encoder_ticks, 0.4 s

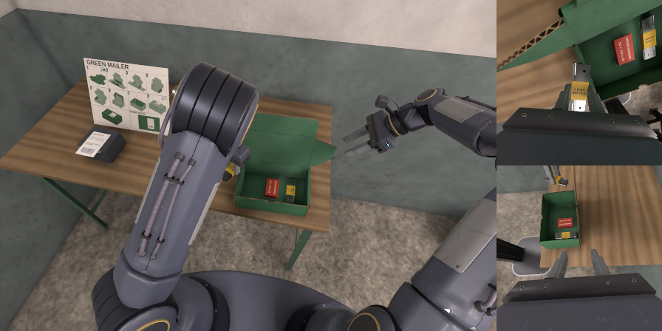R joints 17 46 8 69 14 70 -107, 574 -204 1014, -1 64 -77, 100 1 0, 45. L joints -41 56 -49 97 26 46 -40, 491 144 928, 0 1 -100, -46 -89 -1, 31. Torso joints 577. Base. Head 10 54. Camera 46 11 1581, 58 10 -81, 17 -98 0
2244,2572,2141,2832,2211,2849,827,45,1580,2680,1490,3147,2344,2566,1595,31,577,0,0,2048,2162,2663

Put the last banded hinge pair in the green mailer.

2244,2572,2141,2831,2211,2848,827,45,1509,2810,1473,3087,2474,2583,1918,0,577,0,0,2048,2162,2663
